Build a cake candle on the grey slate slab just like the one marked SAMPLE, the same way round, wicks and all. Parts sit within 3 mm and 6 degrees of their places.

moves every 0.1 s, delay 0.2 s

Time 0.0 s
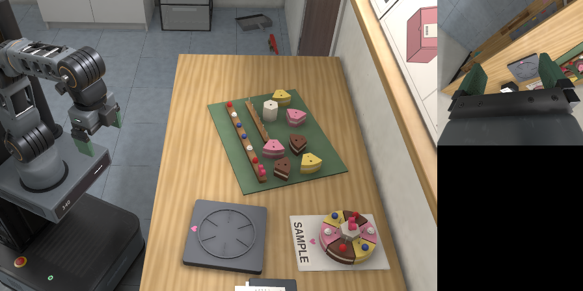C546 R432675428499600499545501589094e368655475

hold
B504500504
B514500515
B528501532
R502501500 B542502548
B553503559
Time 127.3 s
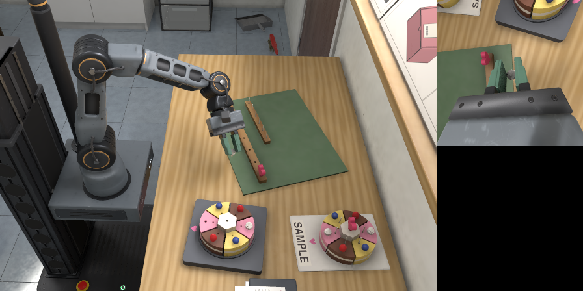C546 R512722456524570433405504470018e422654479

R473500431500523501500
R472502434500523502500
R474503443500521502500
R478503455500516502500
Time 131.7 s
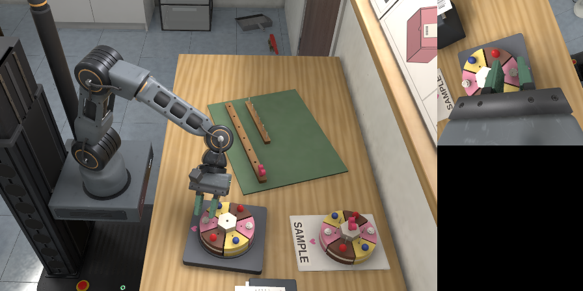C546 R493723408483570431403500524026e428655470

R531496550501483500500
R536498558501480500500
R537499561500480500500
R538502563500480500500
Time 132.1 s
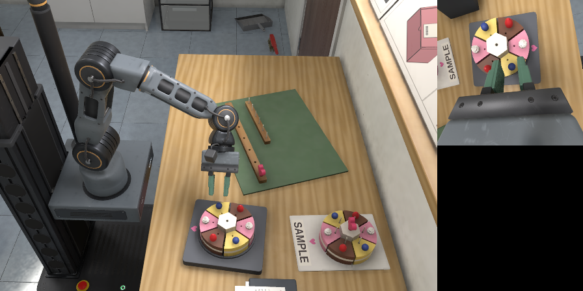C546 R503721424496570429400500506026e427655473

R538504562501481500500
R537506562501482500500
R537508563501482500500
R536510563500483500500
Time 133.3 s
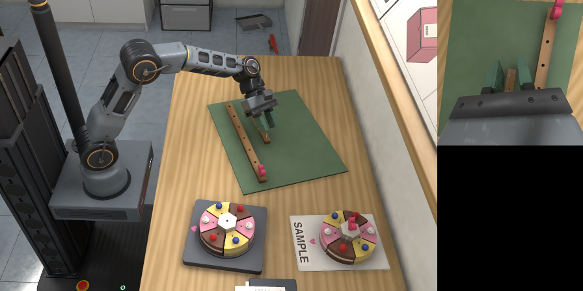C546 R542730493538570440416500446026e449666493

hold
hold
hold
hold
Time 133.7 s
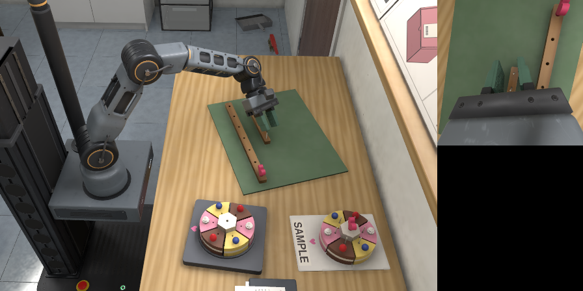C546 R543731494539571441416500445026e450666494

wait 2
R499503500500500500485
R499506500
R500511499499500500500
R500514499
R500513500
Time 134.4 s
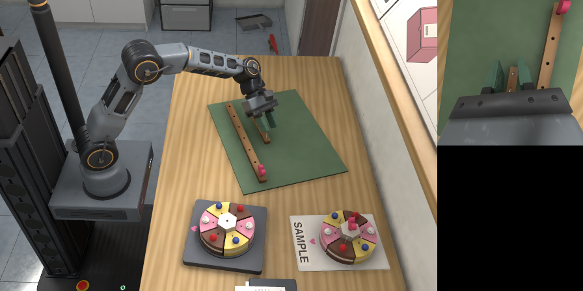C546 R543732494539571441416500445026e450666494

R500508500
R500504500
hold
hold
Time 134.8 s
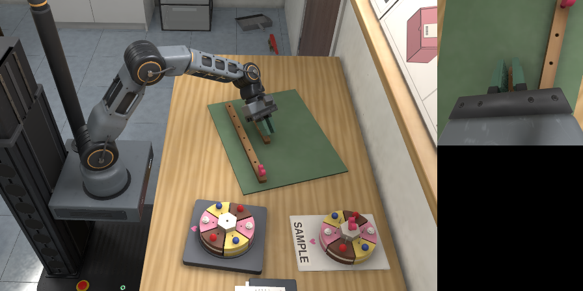C546 R543737494539570440416500445011e451668494

hold
R500500500500500500488
hold
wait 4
R500497500
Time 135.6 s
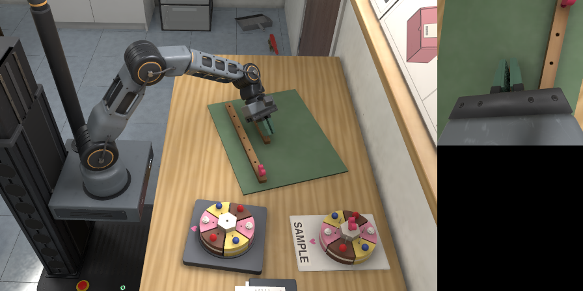C546 R543737494539570440416500445002e452668495

R500492500
R500487499
R500483498
R498483492499497498500
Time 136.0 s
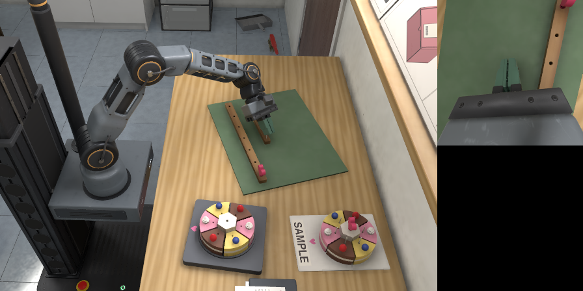C546 R543736494539570440416500445001e451667494

R495485482497493496500
R491486466495489492500
R487485450495484489500
R483484438495481489500
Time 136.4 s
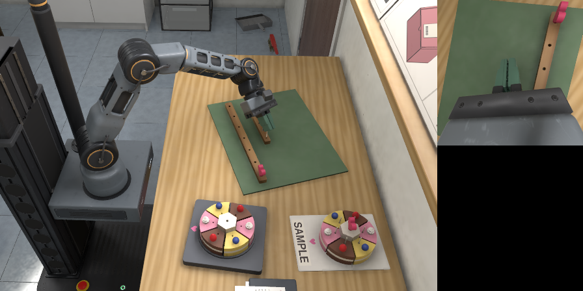C546 R542729490543568441419501441001e447664492

R480484433496481490500
R480488432497482492500
R480490430498484495500
R480493429498486499500
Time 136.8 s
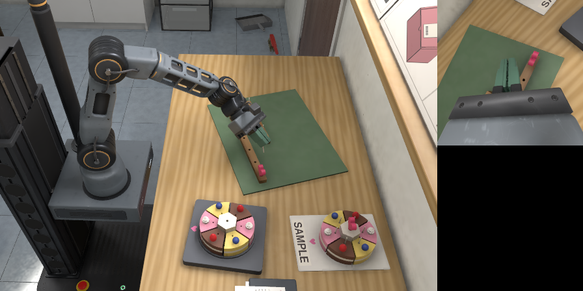C546 R536723467566556451437507423001e428655480

R481495430499487502500
R484497439499489504500
R488499452499491506500
R492502464500494507500
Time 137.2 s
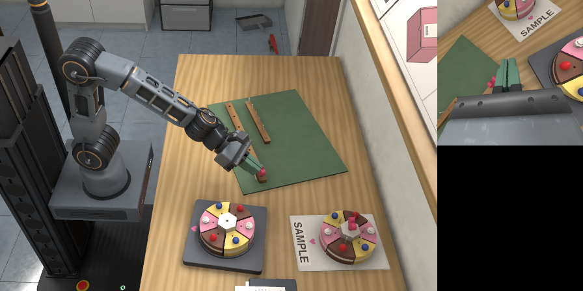C546 R527720438577554465455507411001e416653475

R493502468500495507500
R492502467500495507500
R491503462500494509500
R491504461500493510500
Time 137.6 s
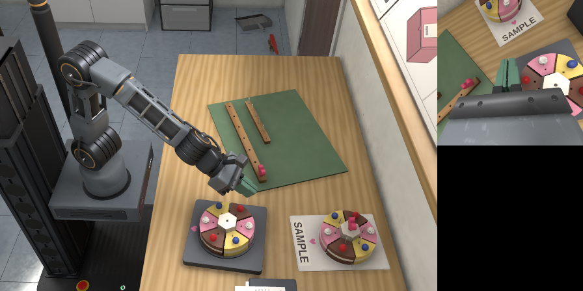C546 R523720420575561474464504407001e418654472

R493504471500495508500
R496502485500498504500
hold
R500500499500500501500
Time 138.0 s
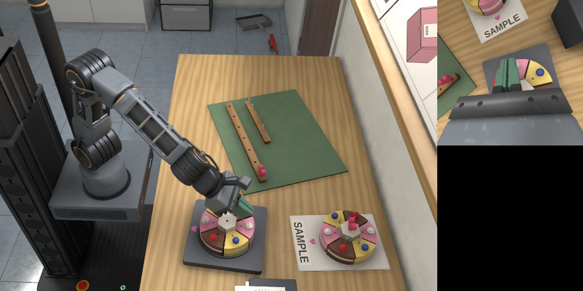C546 R519722406569570481472501404001e423655465

hold
hold
hold
hold
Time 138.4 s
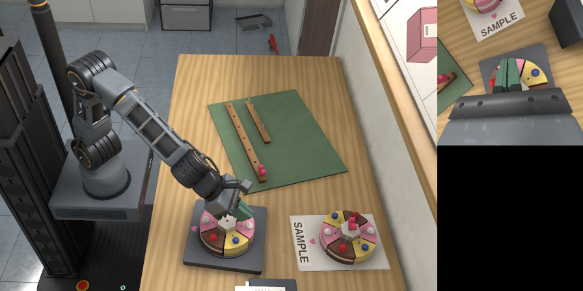C546 R518722405568571481473500404001e424655465

hold
R500501501
R500503501
R500504501
R500505501
R499506500
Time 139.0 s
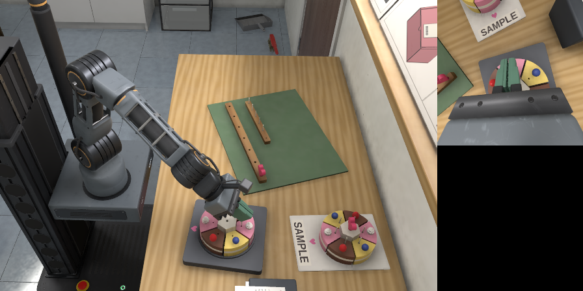C546 R519723405568571481473500404001e424655465

R500506500
R500505500
R500505500
R500506500
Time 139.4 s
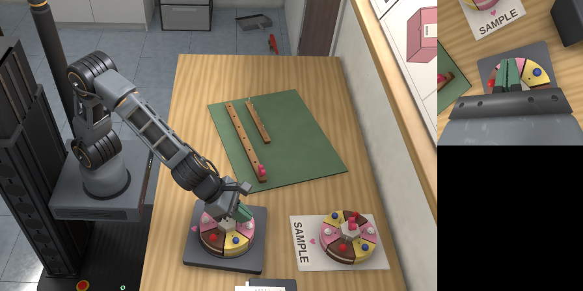C546 R518725405568571481473500404001e424655464

R500506500
R500504500
R500502500
hold
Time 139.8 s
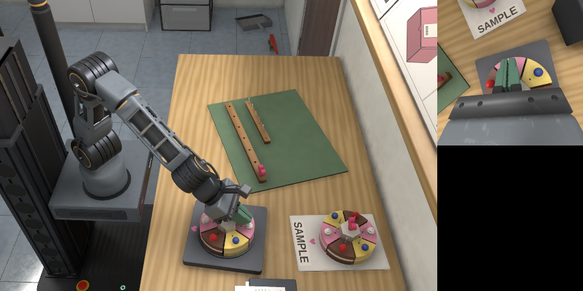C546 R518727405568571481473500404001e425656464

hold
hold
R500500500500499500511
hold
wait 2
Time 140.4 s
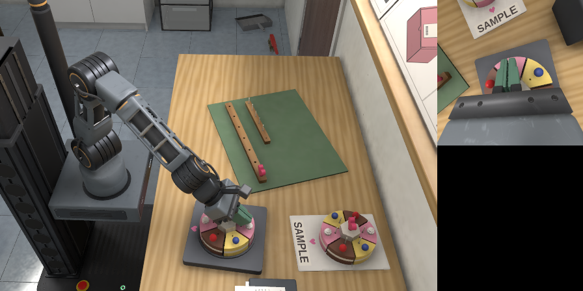C546 R518728405568571481473500404001e425656464

hold
hold
R500497500
R500493500
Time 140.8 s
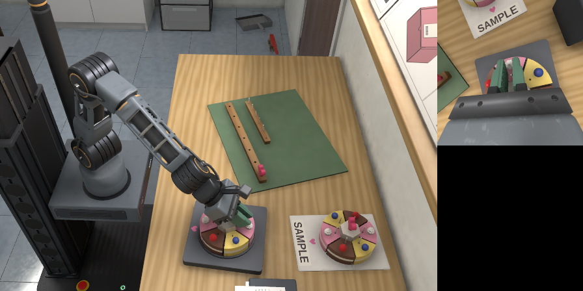C546 R518728405568571482474500404012e425656464

R500489500
R500486501
R502486507500501498500
R504490517500502496500
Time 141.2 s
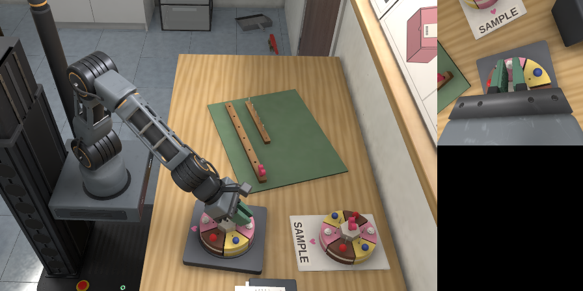C546 R518725405568571481474500404012e424655464

R507494532500503493500
R509495547500504490500
R512496559500504489500
R513497564500504489500
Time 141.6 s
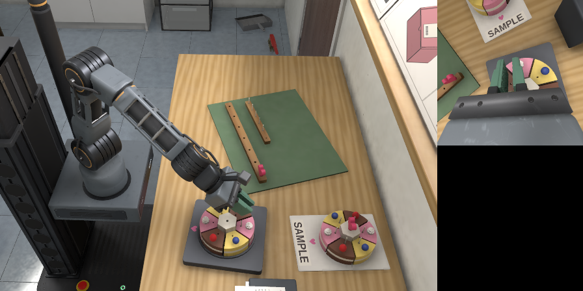C546 R520721412571567480471502404012e421654468

R514499563500504491500
R512501558500504495500
R512503555501504497500
R513505558501504500500
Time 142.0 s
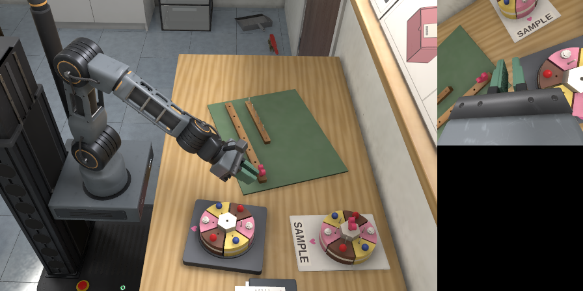C546 R525720437579556474466506406012e414653475

R515507564501505502500
R517509568501506504500
R517512568502508506500
R517514567502509509500
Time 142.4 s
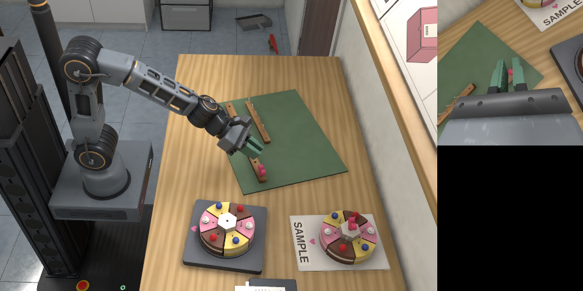C546 R531721461578555469460506409012e417653477

R516515565502509511500
R514515557503509510500
R511514545503508509500
R507509529502506506500
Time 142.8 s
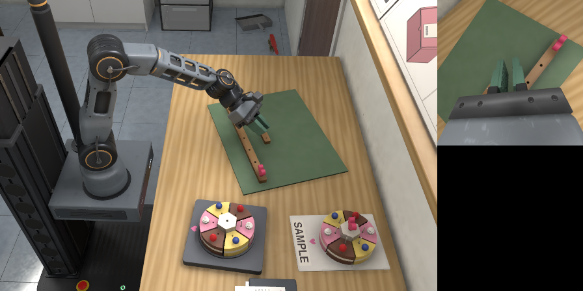C546 R538726489567563461448503415012e432657485

R504505516501503504500
hold
R501500501501500500500
hold
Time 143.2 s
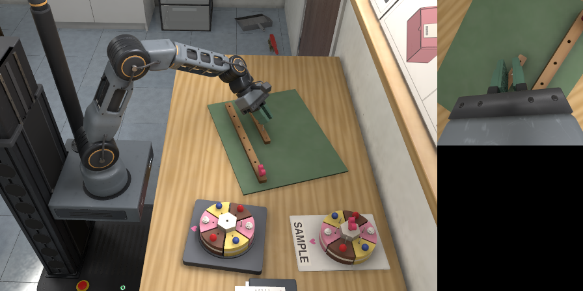C546 R541731503557570457440499420012e442662492

R500500499
hold
hold
hold
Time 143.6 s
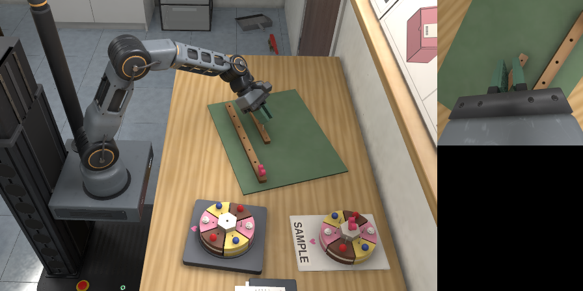C546 R542731503557571458440500420012e442662492

hold
R500503500
R500507500
R500511500
R500513500
R501512500499500500500
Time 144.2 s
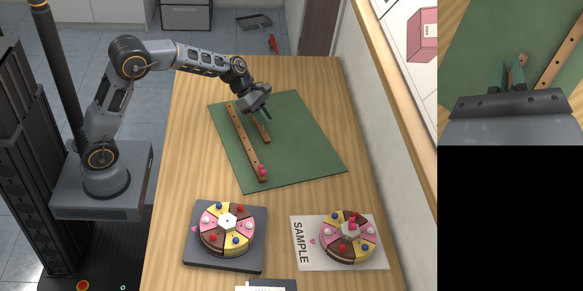C546 R541733503557571458440500420012e443662493

R500509500
R500505500
hold
hold
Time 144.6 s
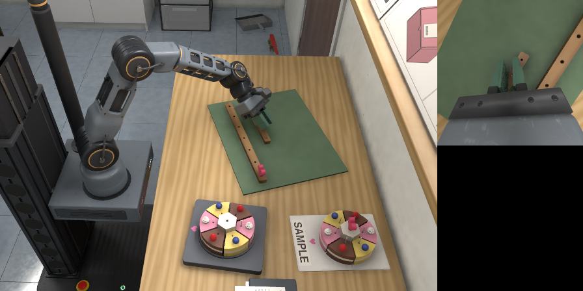C546 R542737503557570457440499420012e444663493

hold
R500500500500500500488
hold
hold
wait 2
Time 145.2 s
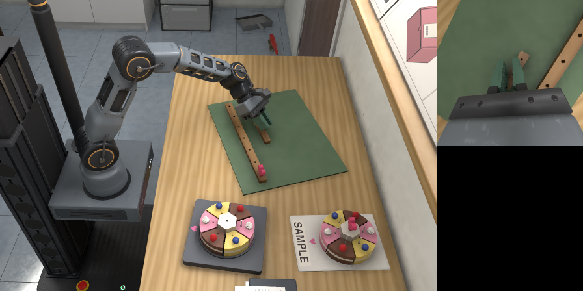C546 R542737503557570457440499420012e444663493

hold
R500499500
R500494500
R500489500
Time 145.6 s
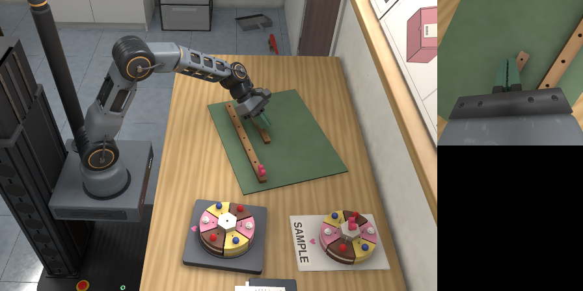C546 R542737503557570457440499420001e444663493

R499484499
R498483496
R496484485500502500500
R493486472500505500500
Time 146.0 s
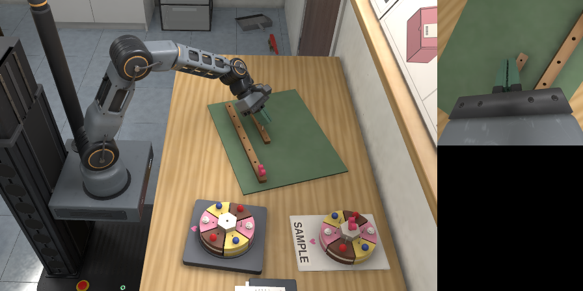C546 R541733503557570457440499420001e443662493

R487486454500509500500
R483484440500512500500
R480483431501514500500
R479485429500515500500
